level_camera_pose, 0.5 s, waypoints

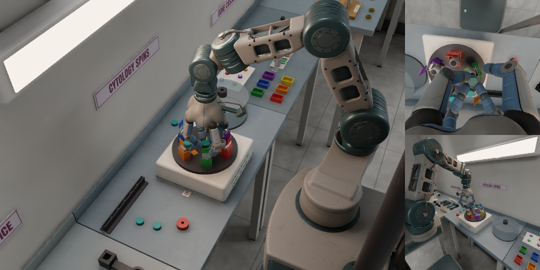R 1 883 891, 0 100 0, -91 0 -41, 20, tips 0 -18 158, 44 0 158, 0 20 157, -21 0 157. Base. Camera 1055, -1 69 72, 100 1 0
R500721473500600500409500459020t500500500i500500500m500500500r500500500 B500500500

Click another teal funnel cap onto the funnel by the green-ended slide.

R500724473500600500408500460004t500503499m500496499
